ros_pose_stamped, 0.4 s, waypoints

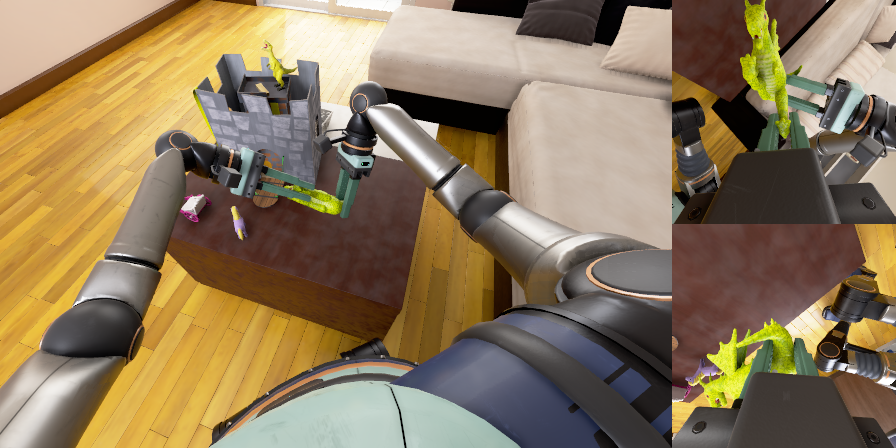R 452 -221 610, -21 33 -92, -97 1 22, 24. L 469 -149 685, -32 -80 -51, 44 -60 67, 12. Camera 105 -32 1109, 52 -26 -82, -45 -89 0
right_pose: {position: {x: 0.4523, y: -0.2206, z: 0.6103}, orientation: {x: -0.676, y: 0.710, z: 0.194, w: 0.038}}
right_gripper: {position: 0.0242}
left_pose: {position: {x: 0.4693, y: -0.1486, z: 0.6852}, orientation: {x: 0.858, y: 0.133, z: -0.251, w: 0.427}}
left_gripper: {position: 0.0124}

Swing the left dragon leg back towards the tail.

right_pose: {position: {x: 0.4520, y: -0.2206, z: 0.6103}, orientation: {x: -0.676, y: 0.710, z: 0.193, w: 0.038}}
right_gripper: {position: 0.0002}
left_pose: {position: {x: 0.4565, y: -0.1545, z: 0.6883}, orientation: {x: 0.882, y: 0.187, z: -0.147, w: 0.406}}
left_gripper: {position: 0.0027}
